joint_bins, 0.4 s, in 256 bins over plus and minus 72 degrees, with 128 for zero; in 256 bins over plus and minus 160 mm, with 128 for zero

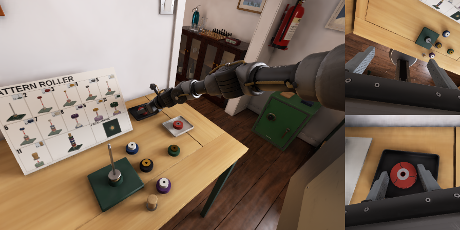R joints 60 33 -101 40 -5 2 -87, 754 -410 26, 73 13 -67, 17 -99 0, 60. L joints 136 8 -128 76 -74 51 150, 571 158 513, 0 0 -100, 0 -100 0, 110. Torso joints 843. Camera 205 89 582, 45 -64 -62, -76 -64 11

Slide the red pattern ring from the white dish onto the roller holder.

135 147 120 155 129 133 120 159 128 128 128 128 128 128 128 255 128
